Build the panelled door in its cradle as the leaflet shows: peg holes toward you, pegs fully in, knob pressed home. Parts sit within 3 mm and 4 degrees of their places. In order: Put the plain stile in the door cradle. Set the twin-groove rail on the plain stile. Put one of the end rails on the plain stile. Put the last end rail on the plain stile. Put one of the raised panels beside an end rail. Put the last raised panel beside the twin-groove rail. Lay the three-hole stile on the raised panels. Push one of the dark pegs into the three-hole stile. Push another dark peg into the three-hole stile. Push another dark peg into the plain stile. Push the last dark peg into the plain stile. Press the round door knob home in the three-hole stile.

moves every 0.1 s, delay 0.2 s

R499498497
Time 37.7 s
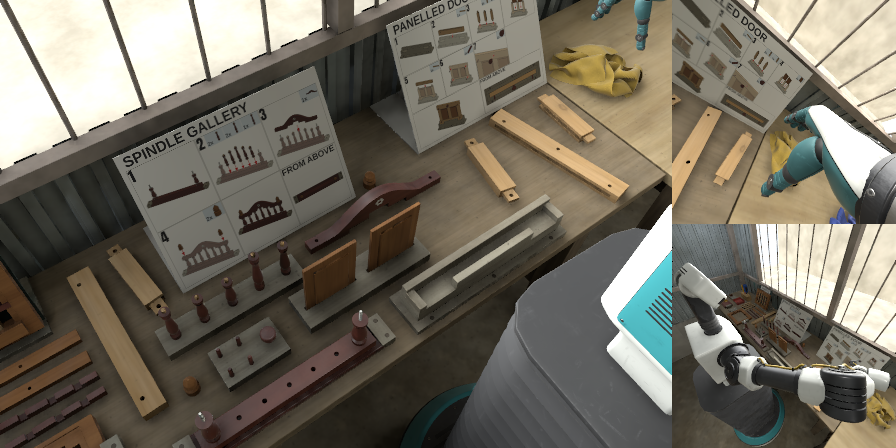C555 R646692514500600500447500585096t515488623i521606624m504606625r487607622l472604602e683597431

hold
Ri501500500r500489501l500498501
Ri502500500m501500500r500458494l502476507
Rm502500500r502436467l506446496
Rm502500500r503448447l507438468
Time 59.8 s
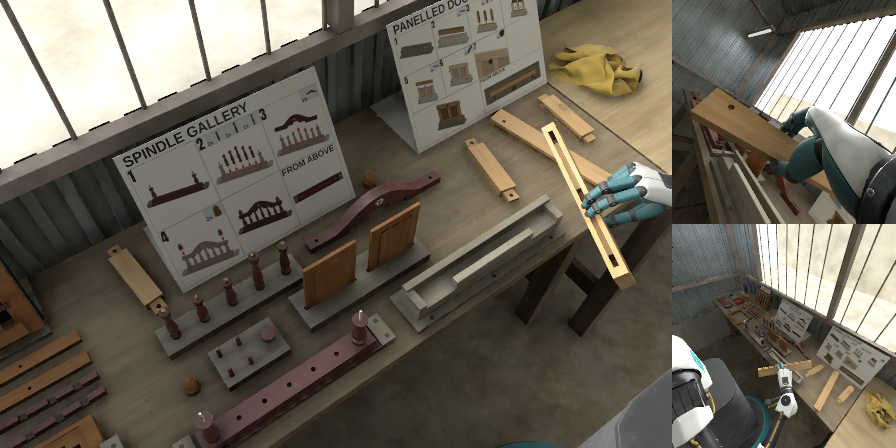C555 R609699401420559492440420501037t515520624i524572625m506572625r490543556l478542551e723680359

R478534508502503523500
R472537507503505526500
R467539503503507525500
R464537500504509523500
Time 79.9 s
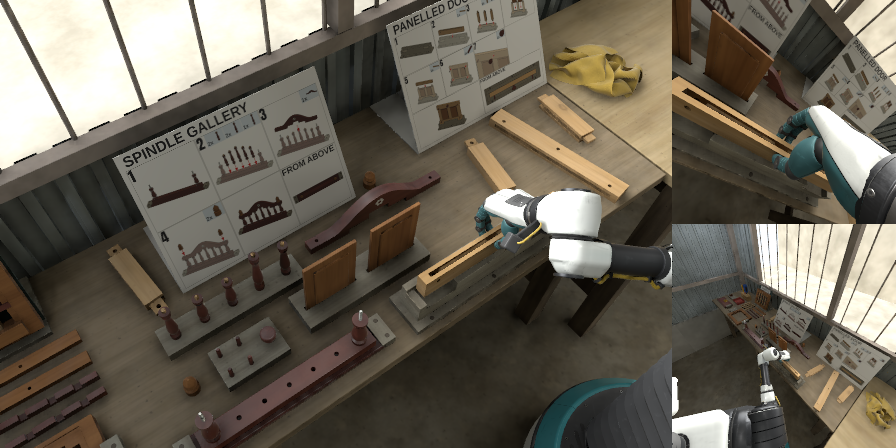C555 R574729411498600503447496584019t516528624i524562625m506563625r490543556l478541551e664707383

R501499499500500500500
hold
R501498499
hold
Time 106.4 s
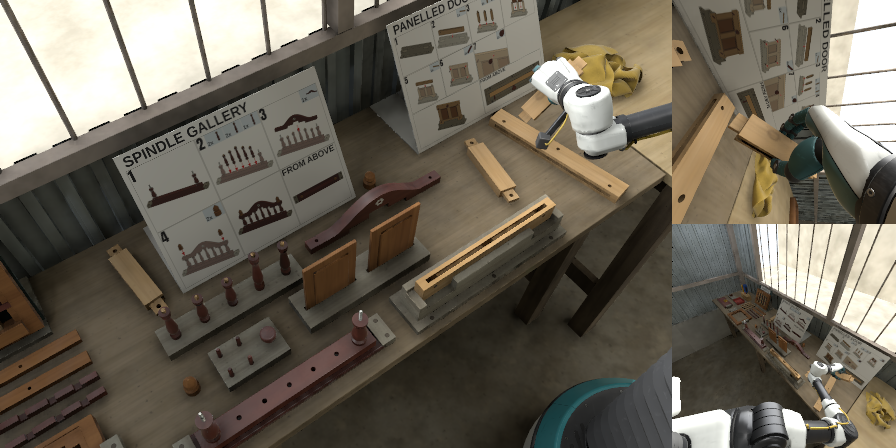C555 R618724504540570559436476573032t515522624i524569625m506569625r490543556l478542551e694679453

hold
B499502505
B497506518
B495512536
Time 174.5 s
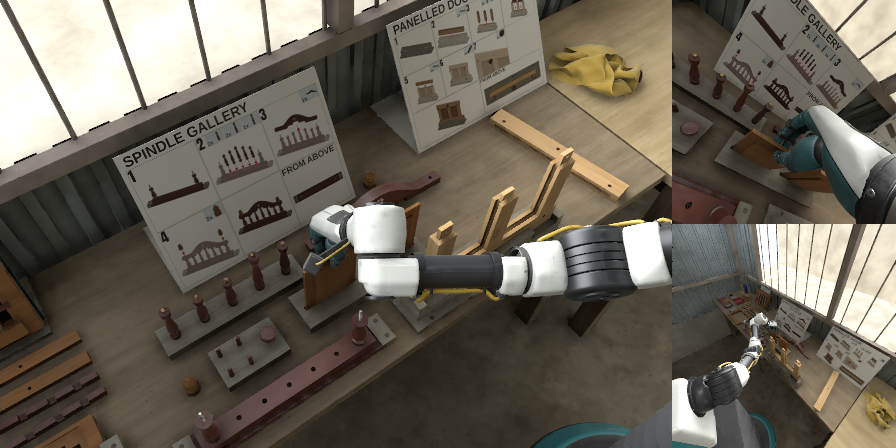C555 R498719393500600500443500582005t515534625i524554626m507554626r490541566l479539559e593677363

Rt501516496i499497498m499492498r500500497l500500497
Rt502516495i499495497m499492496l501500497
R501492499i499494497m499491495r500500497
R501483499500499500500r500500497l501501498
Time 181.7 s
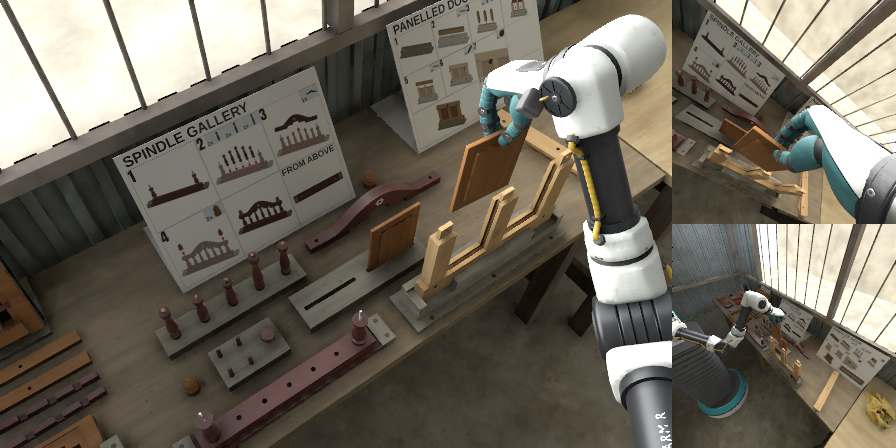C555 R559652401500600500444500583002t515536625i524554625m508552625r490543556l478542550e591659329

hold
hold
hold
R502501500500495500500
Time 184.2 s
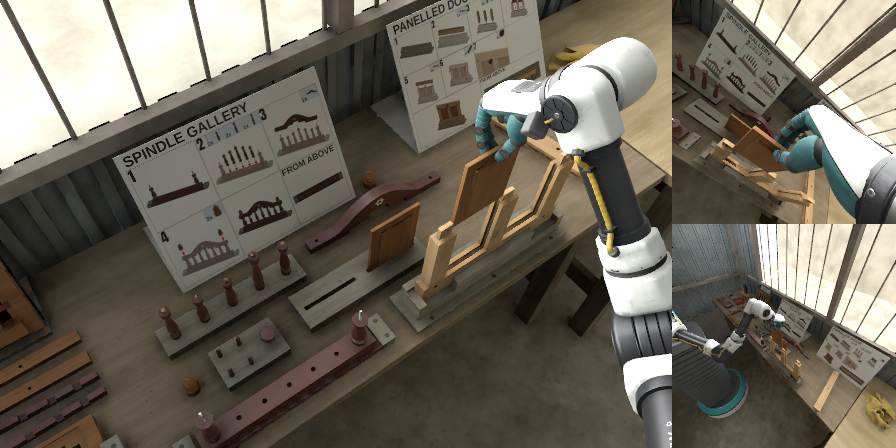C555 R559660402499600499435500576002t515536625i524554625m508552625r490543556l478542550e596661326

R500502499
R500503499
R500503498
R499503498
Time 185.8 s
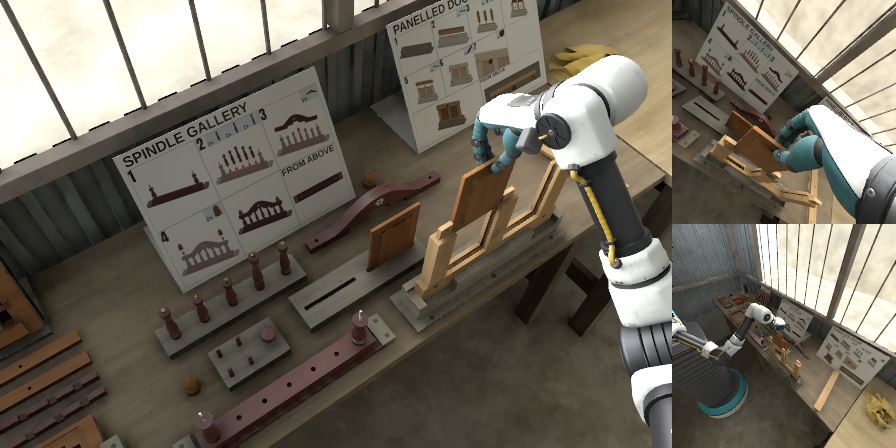C555 R559667402499600499435500576002t516536625i524554625m508552625r490543556l478542550e600664323

R499540499
R499543498
R499542498
R500537498
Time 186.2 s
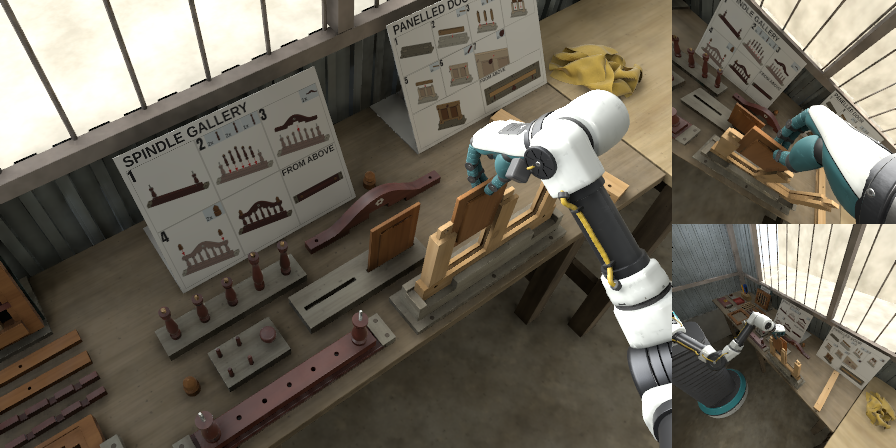C555 R559684402499600499435500576002t516536625i524554625m508552625r490543556l478542550e604669318

R500529499
R500519499
R499512498
R499506498
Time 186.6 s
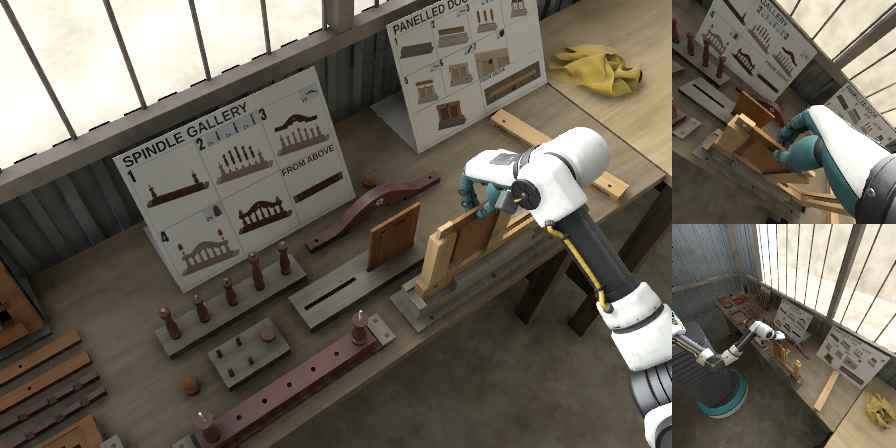C555 R559697402499600499435500576002t516536625i524554625m508552625r490543556l478542550e604674315

R499504498
hold
hold
hold
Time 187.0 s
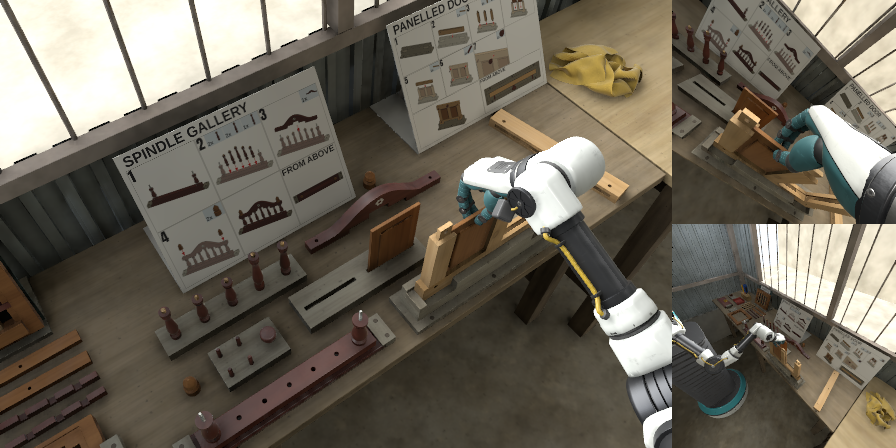C555 R559700402499600499435500576002t516536625i524554625m508552625r490543556l478542550e604675314

Rt500507498i500498500m498495498
Rt499500500i500499500m500499500
Rt500498500i500502500m500502500
Rt500496500i500505500m501504500
Rt500491499i500511500m501513500r500499502l500499501
Rt500486499i500515500m500518499r500498506l501498505
Rt500490499m499515499r500499504l500499504
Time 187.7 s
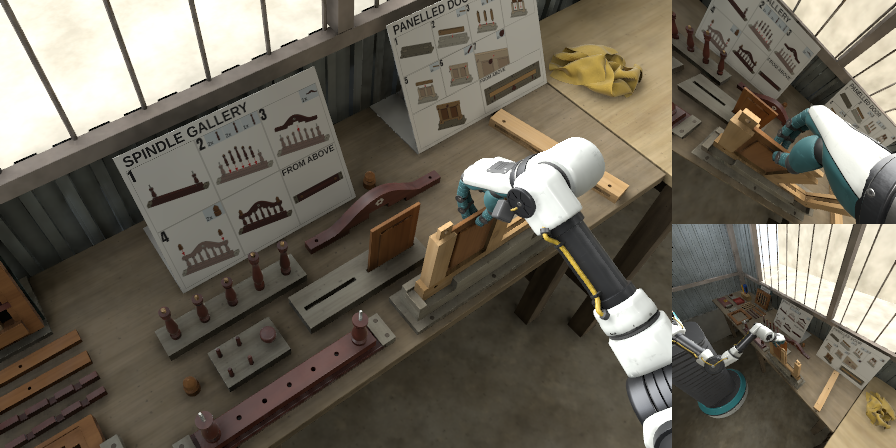C555 R559699402499600499435500576012t516531625i524559626m508557626r490543556l478542551e604675314

Rt500495500m498508500r500499503l501498506
Rr500499505
Rt500501500i499501500m499500500l501499504
Rr500500504
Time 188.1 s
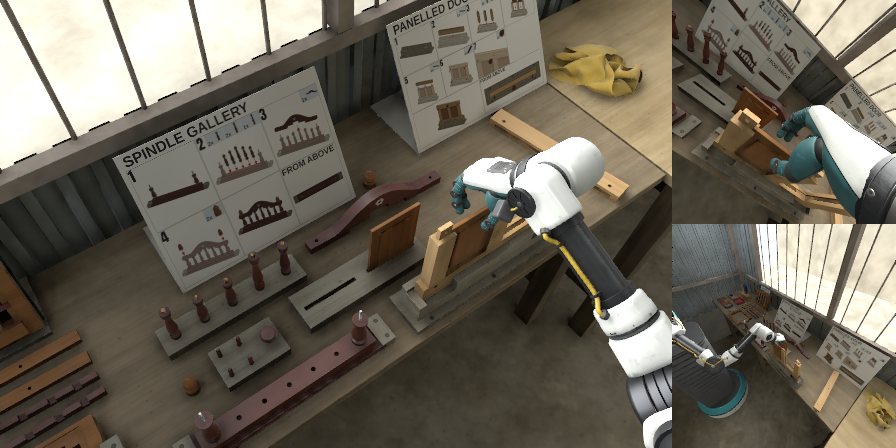C555 R559699402499600499435500576035t515521625i524571625m507572625r490540561l479539557e604675314

hold
R499493499r500500501l500500501
R498483500
R492475504501501501500
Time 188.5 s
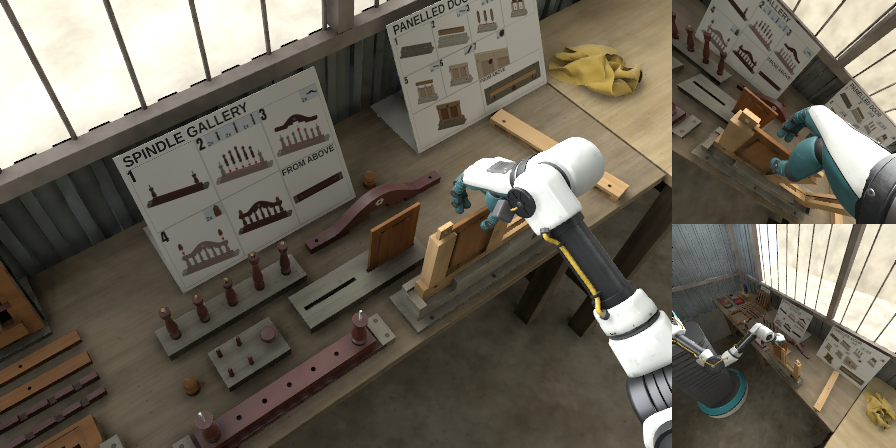C555 R559699402499600499435500576034t515522624i523572625m506571625r490540565l479539559e604675314

R481473509503502503500
R468485515503504504500
R457505518503504504500
R453523516501504502500
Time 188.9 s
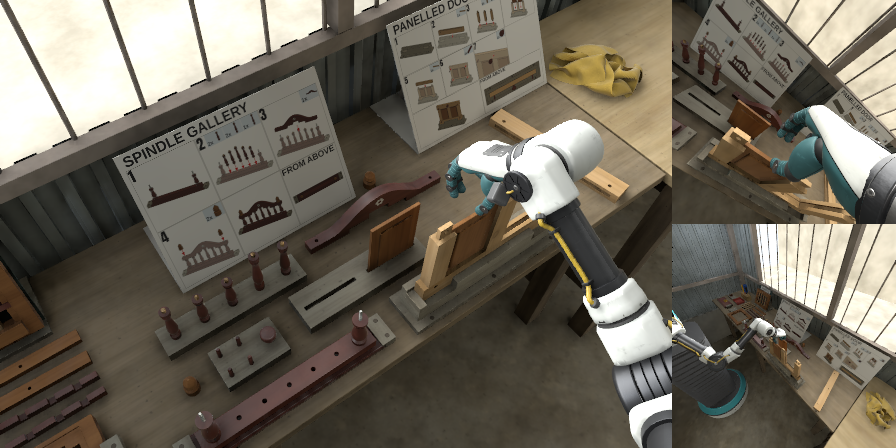C555 R552690406495600502438495578034t515522624i523572625m506571625r490540566l479539560e595675318

R457532510499503499500
R467531503498502497500
R477525498498501497500
R488515497499501497500
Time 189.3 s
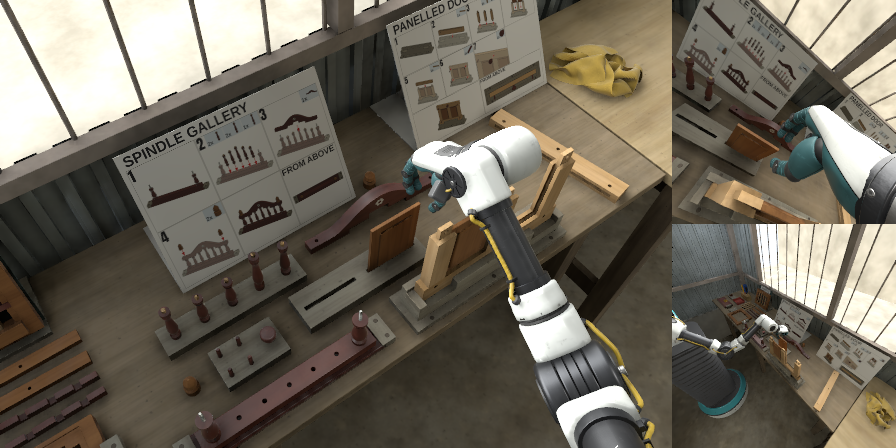C555 R535702411495600501441496581034t515522624i523572625m506571625r490540566l479539560e574681319

R495505497
hold
hold
hold
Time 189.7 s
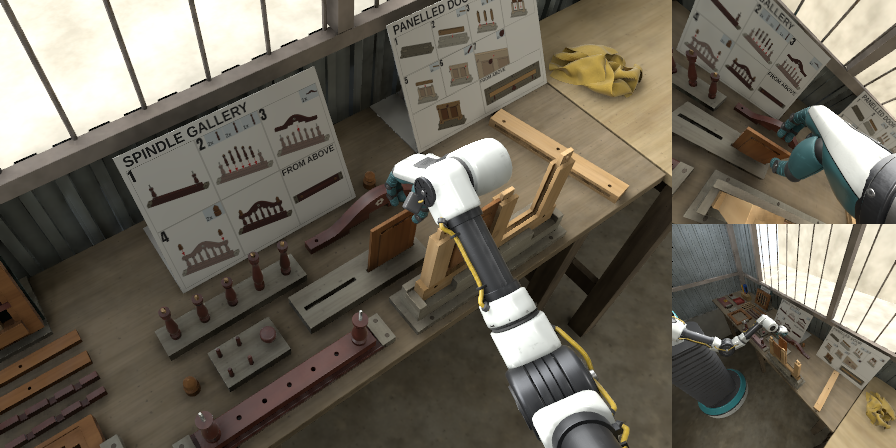C555 R532706410498600500441499581034t515522624i523572625m506571625r490540566l479539560e569682318

B501500499
B504497494
B508493487
B509492486
hold
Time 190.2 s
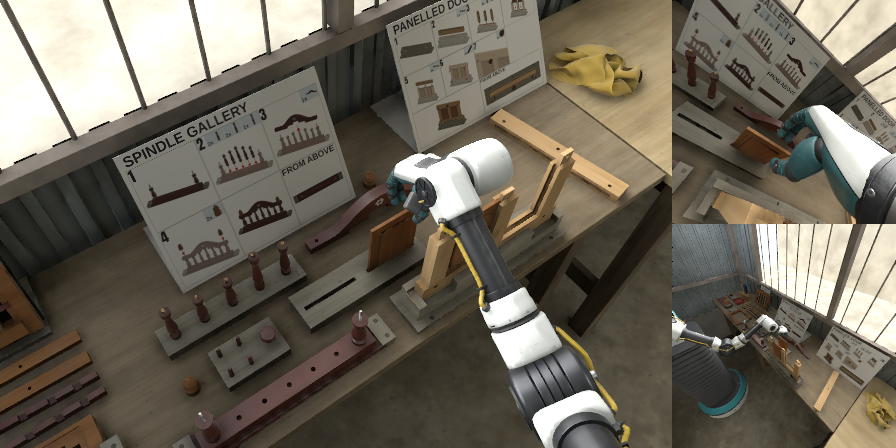C555 R534706411498600500442499582034t515522624i523572625m506571625r490540566l479539560e571682320

hold
hold
hold
hold
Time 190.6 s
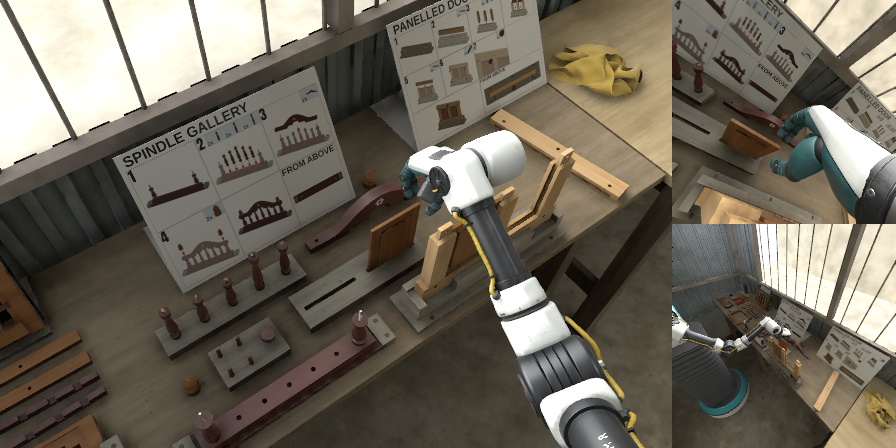C555 R538707415498600500444499583034t515522624i523572625m506571625r490540566l479539560e573682321

hold
hold
R500499500
hold
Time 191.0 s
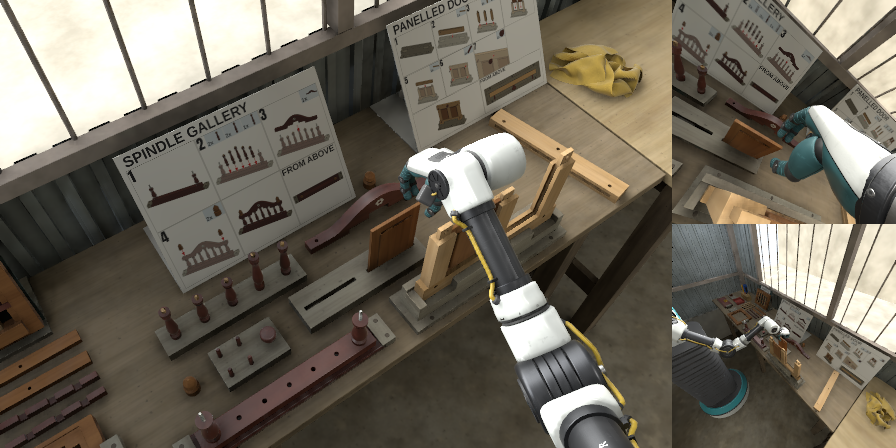C555 R538706414498600500444499583034t515522624i523572625m506571625r490540566l479539560e572682321

hold
hold
R487498499501500499500
R475500500
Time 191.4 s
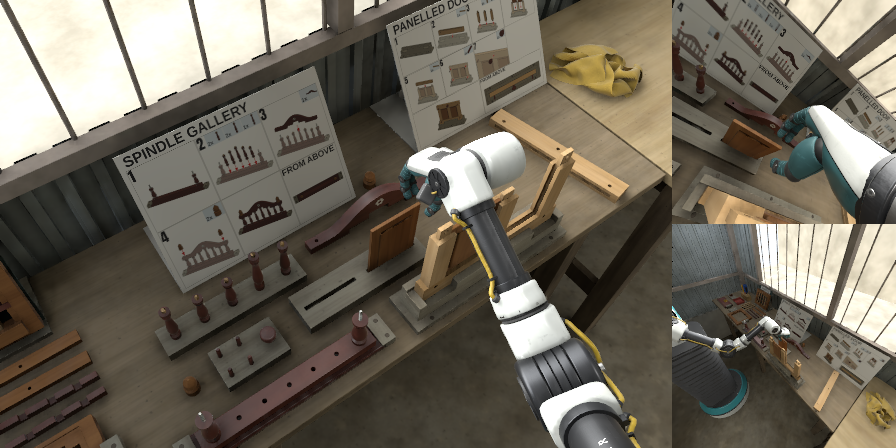C555 R538706414498600500444499583034t515522624i523572625m506571625r490540566l479539560e572682321

R472504498500499499500
R480507496500499498500
R489505496
hold
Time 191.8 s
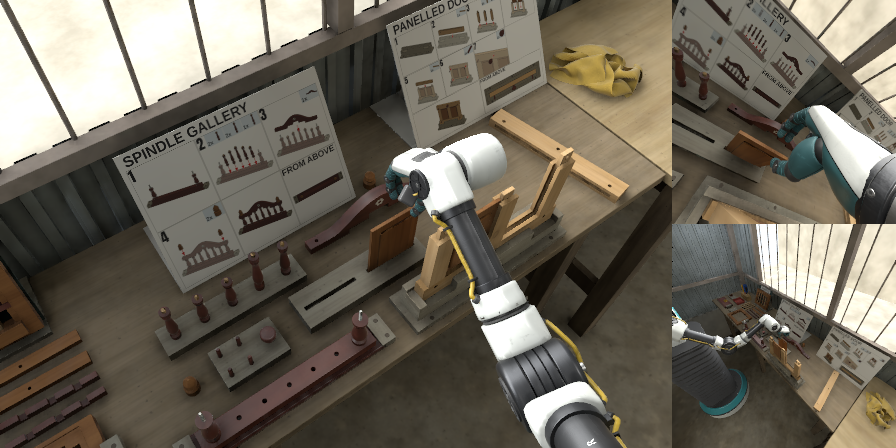C555 R529708414499600500443499582034t515522624i523572625m506571625r490540566l479539560e564682321

hold
hold
hold
hold
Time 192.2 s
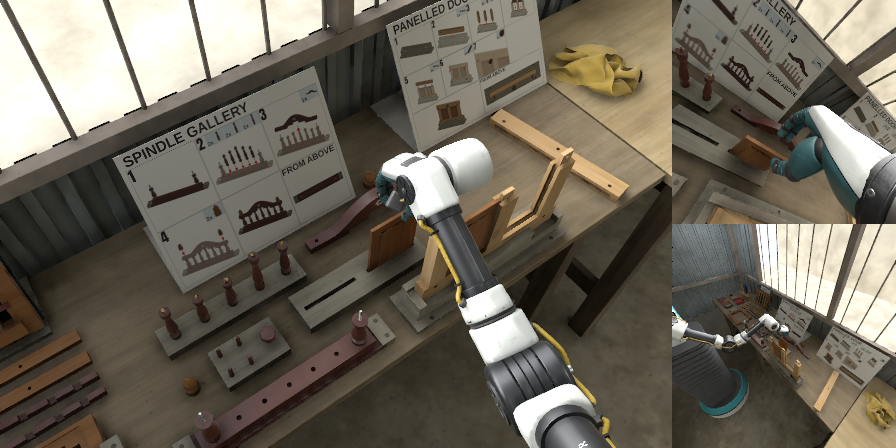C555 R528709414500600501443500582034t515522624i523572625m506571625r490540566l479539560e563682320

R500507499499500500500t500505500i500495500m500495500
R500516500
R500520500i500495500
R500518499t499504500i500495500m500495500
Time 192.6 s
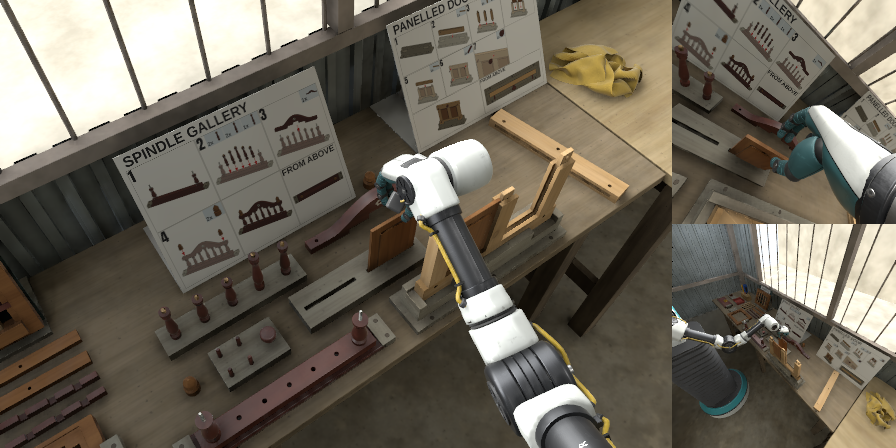C555 R528712414500600499443500582028t516526624i523568625m506568625r490540566l479539560e563682320

R500512498t499504500i500495500m500495500
R500507498t500504500i500495500
Rt500504500i500495500m500495500
Rt500504500i500495500m500495500
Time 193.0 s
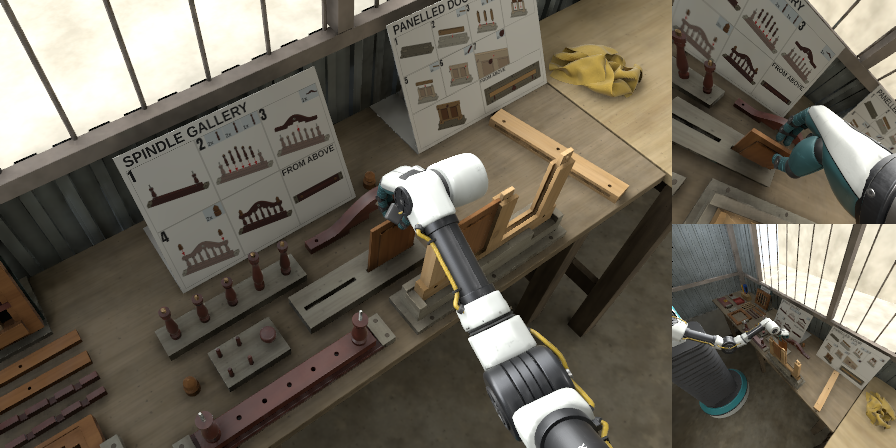C555 R528719414500600499443500582017t515530624i523562626m506562625r490540566l479539560e562684319

Rt500504500i500494500m500495500
Rt500505500i500494500m500495500
Rt500505500i500494500m500495500
Rt500505500i500494500m500495500
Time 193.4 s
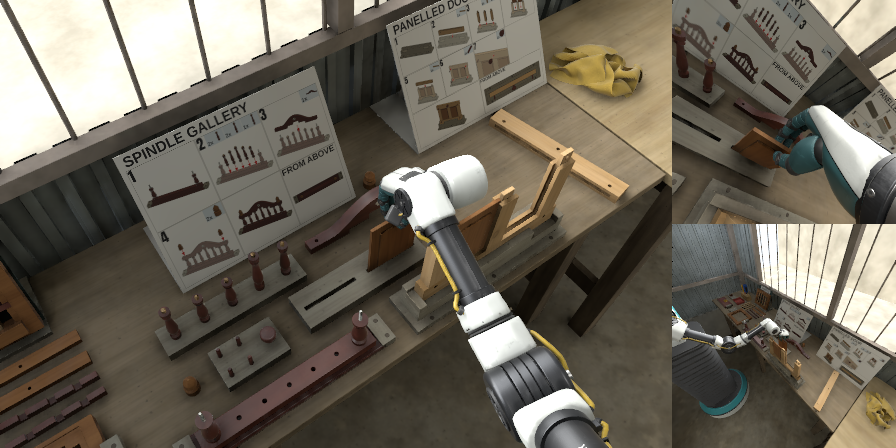C555 R528719414500600500443500582007t515535624i523556626m506557625r490540566l479539560e562684319

Rt500501500i500498500m500499500
Rt501507498i499496498m500498499l500500499
Rt501512496i498494497m499496498r500500497l500500498
Rt502517494i499495497m499495497l501500497
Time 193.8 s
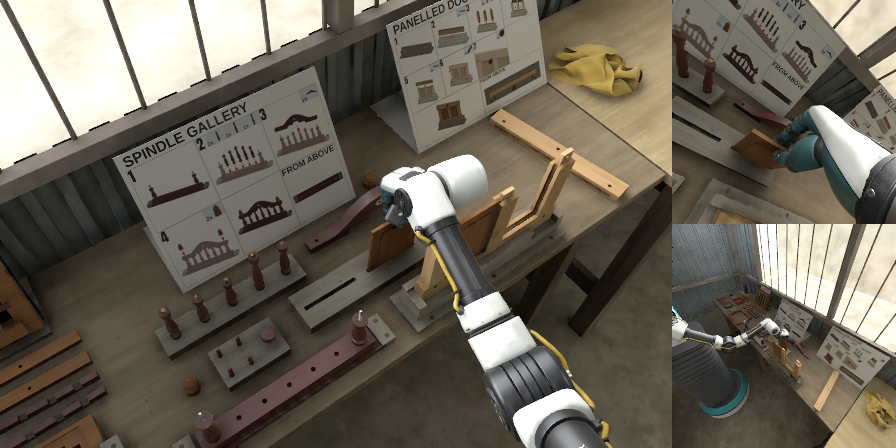C555 R528719414500600500443500582004t515534625i524552626m506554626r490540566l479539560e562684319

Ri499496497
R500494499t502515495r500500497l501501497
R501486499i498494497
R504474501r500500497l500500498
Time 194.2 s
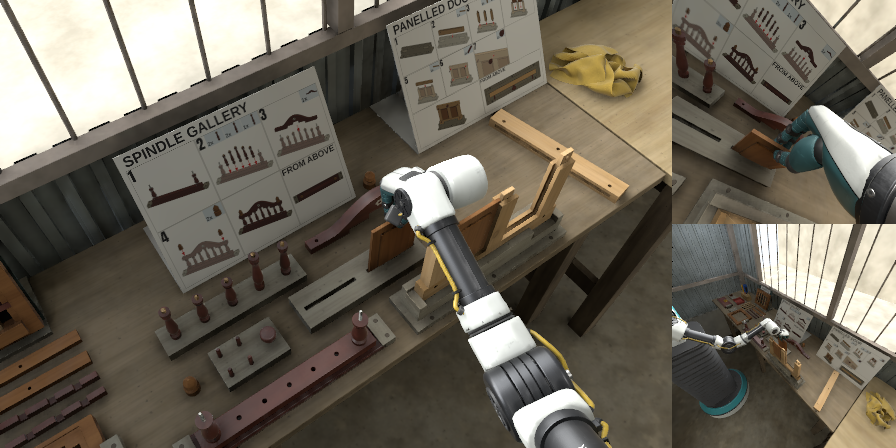C555 R528719414500600499443501582003t515537624i524554626m506554625r491540562l479539556e562684319

R510463504500500499500i498492497r500500497l500500498
R520454509
R529448513500499499500t501513496r499501497l500501498
R536446514
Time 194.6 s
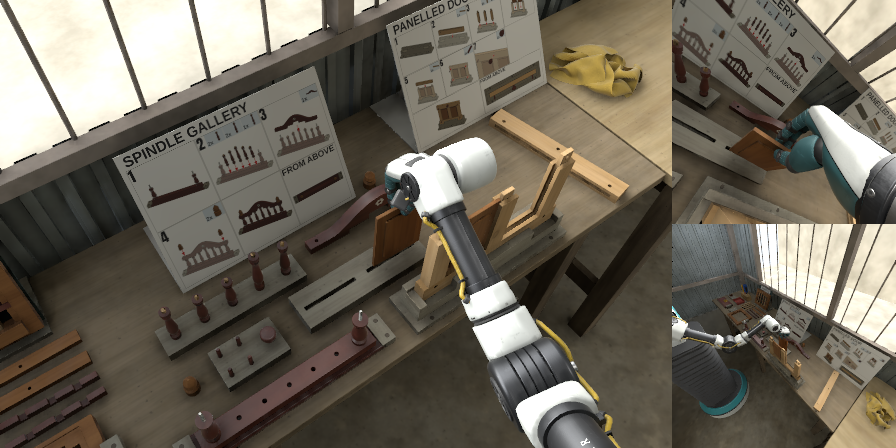C555 R532706416501600499443501582003t515537624i523554626m506554625r491540559l479540554e565679323

R539446513
R541445511r500501499l500501499
R541446508501500501500
R542446505501500502500
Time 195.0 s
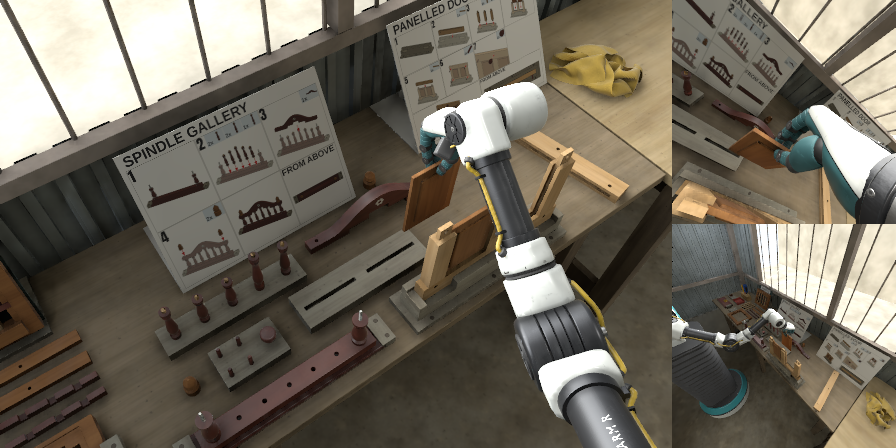C555 R548685422501600499443501582003t515537625i523554626m506554625r490541557l478541552e572667331

R544446502501500502500r500502499l500501499
R545449499
R546454496501501501500
R546461494
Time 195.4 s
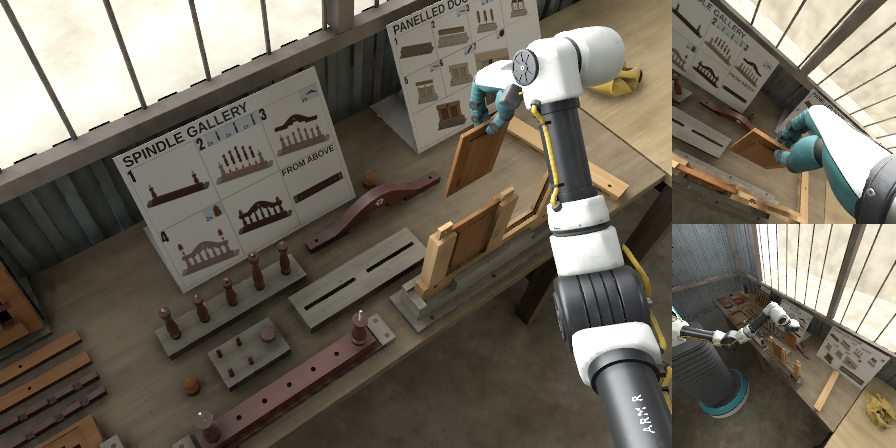C555 R566664425499600501442499582002t515537625i523554626m506554625r490543556l478542551e581654336

R544471492
R537481491499500499500
R527490492498500498500
R515495494
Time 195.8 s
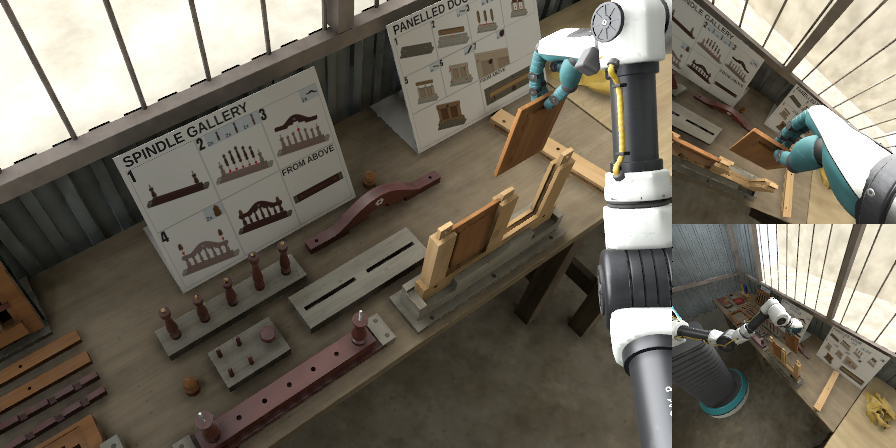C555 R584653423499600501443498582002t515537625i523554626m506554625r490543556l478542551e590645336

R506497496
hold
hold
hold
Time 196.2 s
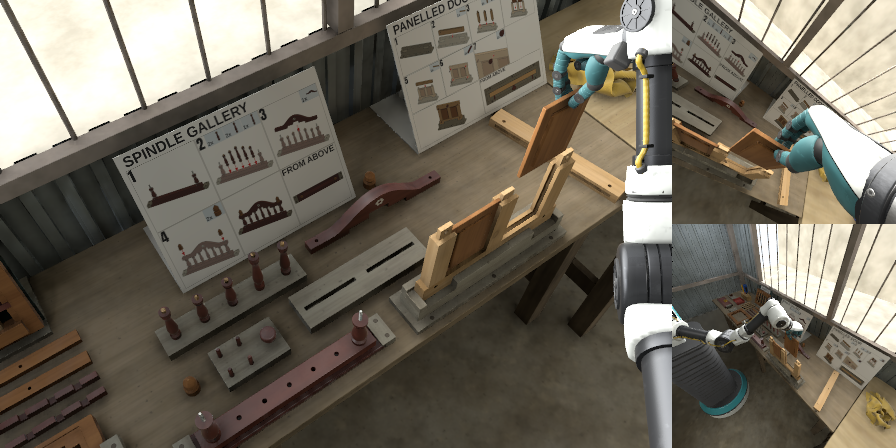C555 R588652422500600499443500582003t515537625i523554626m506554625r490543556l478542551e592644336

hold
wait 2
R499498497
hold
hold
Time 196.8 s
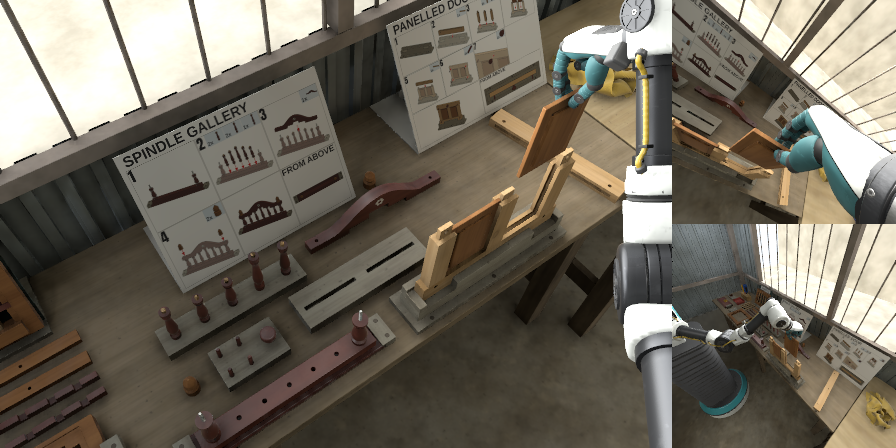C555 R588652422500600499443500582002t515537625i523554626m506554625r490543556l478542551e592644336

hold
R499502496502500499500
R497506495503500497500
R497509496
R498509497
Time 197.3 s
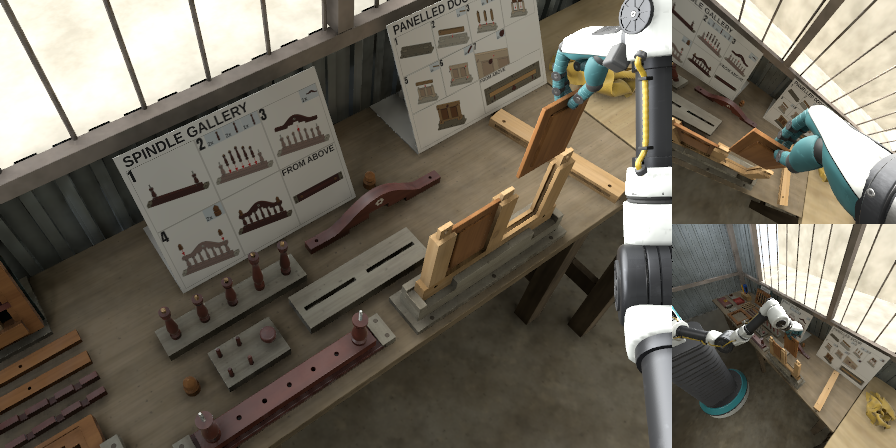C555 R587653421501600501443500582003t515537625i523554626m506554625r490543556l478542551e594647335

R499507497
R500504498
hold
hold
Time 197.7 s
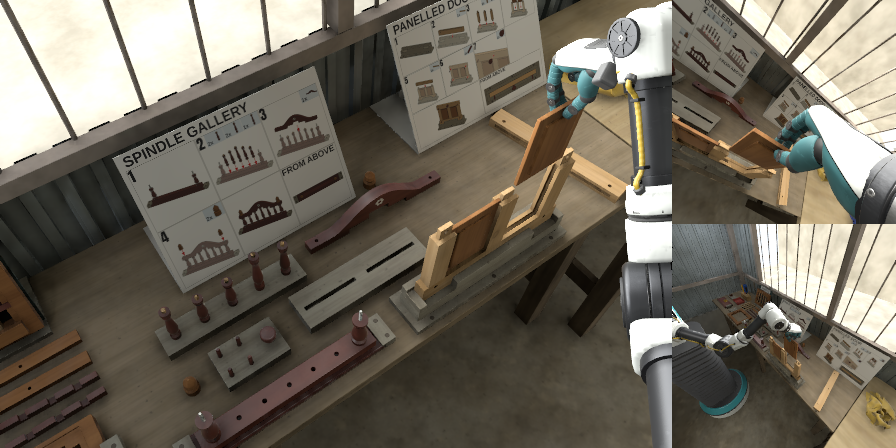C555 R587657421503600502443500582003t515537625i523554626m506554625r490543556l478542551e595650333

R499497497501500500500
hold
hold
R500498498
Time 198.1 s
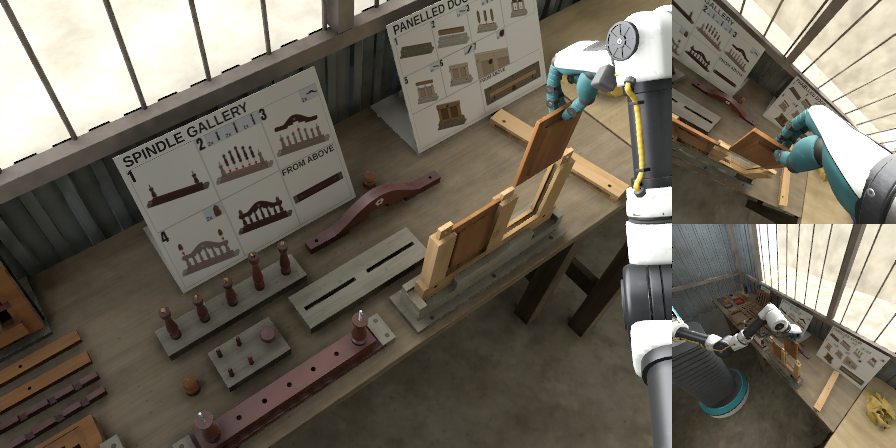C555 R587658421502600503443499582003t515537625i523554626m506554625r490543556l478542551e596650333

hold
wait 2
R500498498
R502498500
R503498501
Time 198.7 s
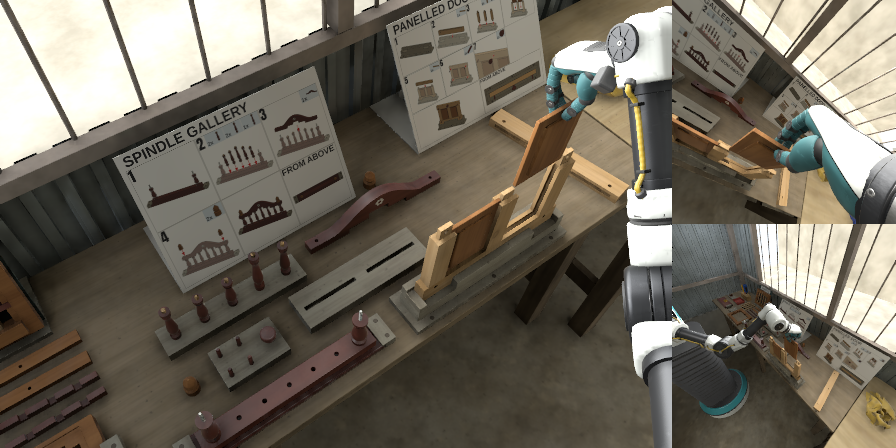C555 R587658421502600503443499582003t515537625i523554626m506554625r490543556l478542551e596650333

R502499500
R500500498
R500502497
R500502498
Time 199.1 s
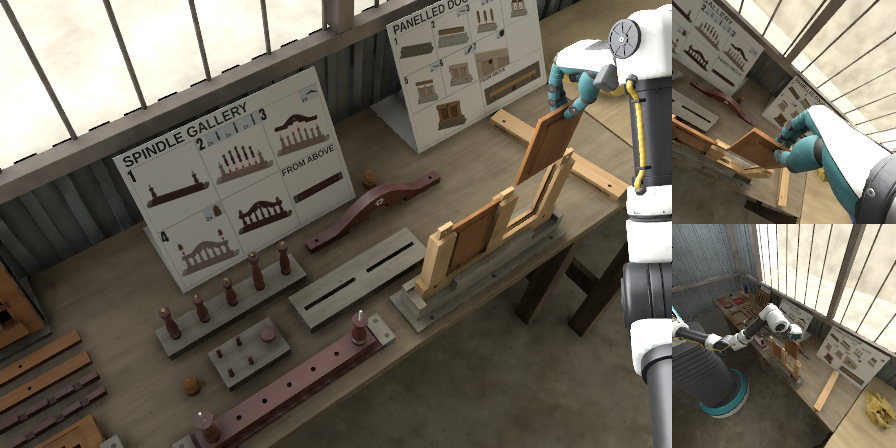C555 R588658422502600502443499582002t515537625i523554626m506554625r490543556l478542551e596650333

R500503498
R499503498
R499503497
R500502497
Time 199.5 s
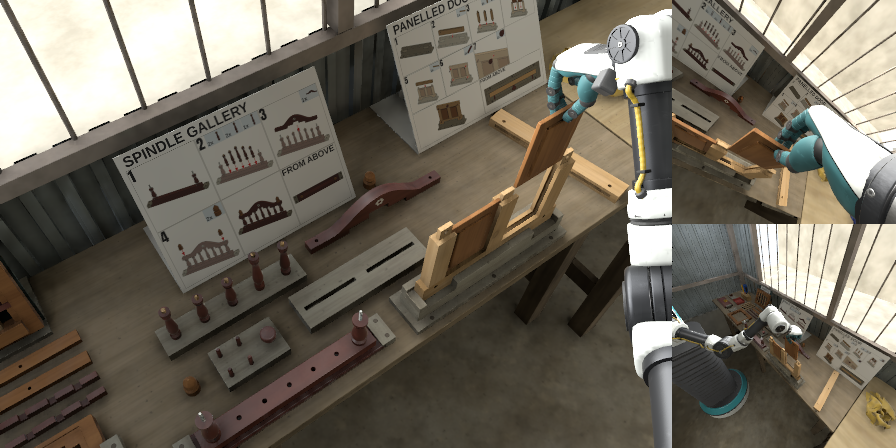C555 R588660422502600503443499582002t515537625i523554626m506554625r490543556l478542551e596651333

R500502497
R499503498
R499503498
R499503498
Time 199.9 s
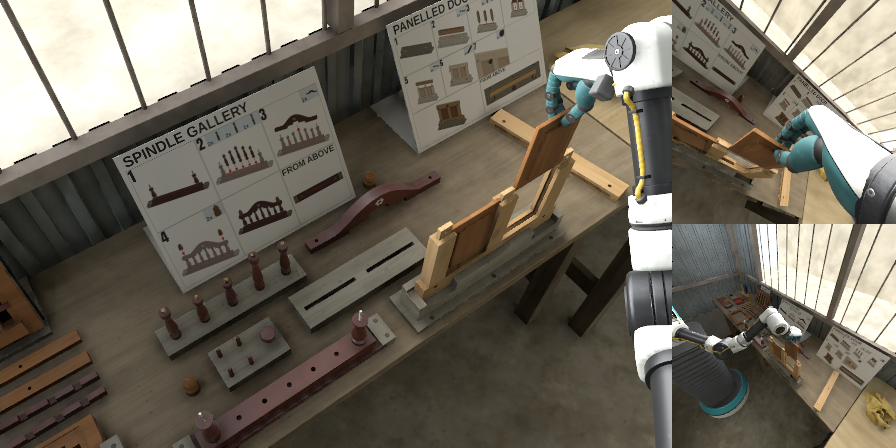C555 R588662422502600503443499582002t515537625i523554626m506554625r490543556l478542551e597652332

R499502498t500513495m500496498
R499503498
R500503497
R500502497
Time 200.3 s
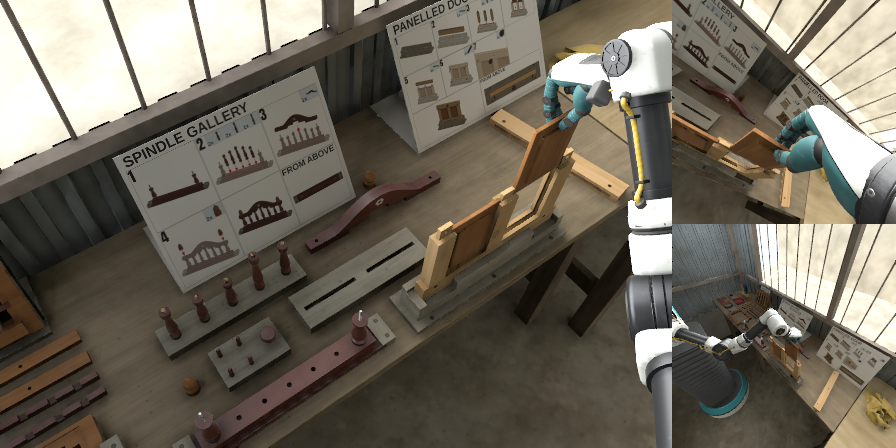C555 R588664422502600503443499582002t514537624i523554626m506554625r490543556l478542551e598653331

hold
R499499498
hold
hold
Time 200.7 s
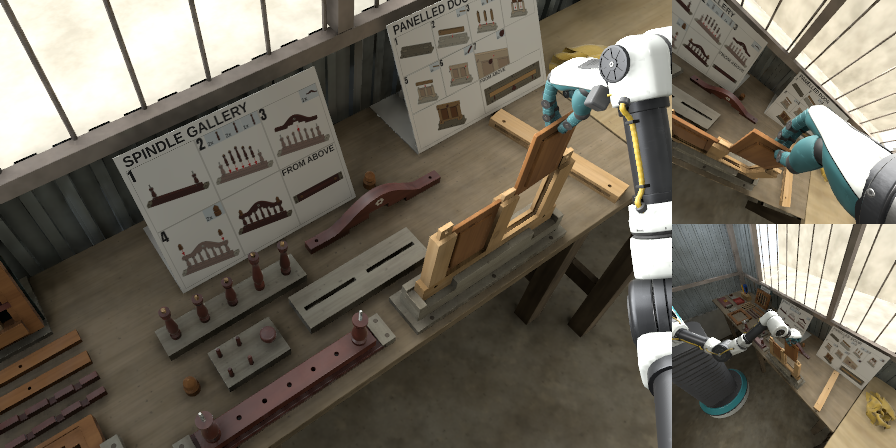C555 R588666422502600503443499582002t514537624i523554626m506555625r490543556l478542551e599654331

R500510498
R500523498
R500535497
R500539497
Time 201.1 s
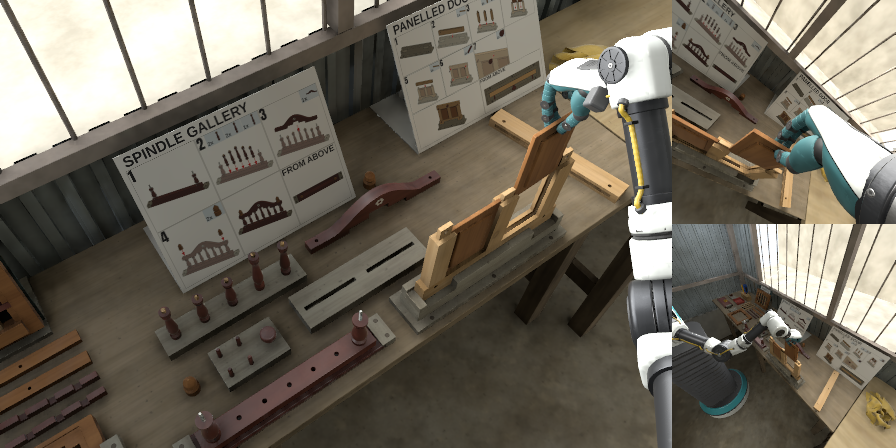C555 R588669422502600503443499582002t514537624i523554626m506555625r490543556l478542551e600656330

R499542497
R499541498
R499537498
R500529498
